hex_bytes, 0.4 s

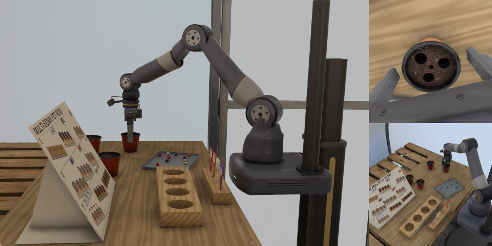R -214 384 1800, -1 100 0, -10 0 100, 110. Base. Camera 447, 0 18 98, 100 -2 0

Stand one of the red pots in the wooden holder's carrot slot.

7F67FE80180080080053C800800800
